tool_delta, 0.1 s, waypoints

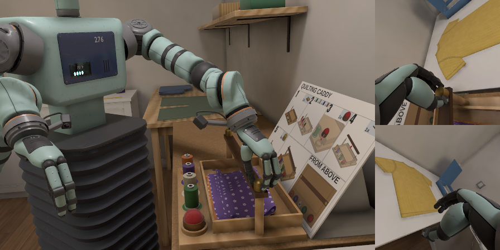R -207 230 392, 16 97 -20, 62 -26 -74, 45, tips 13 10 105, 18 68 105, 3 68 105. L 124 287 528, 1 100 -1, -61 1 79, 15, tips 13 -25 104, 18 -54 106, 3 -53 105. Base. Camera 424, -2 29 96, 100 7 0

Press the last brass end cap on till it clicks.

R500499500500500500499t500500500m500500500 L500500498499501500485t500501500i500501500m501500500 B500501500
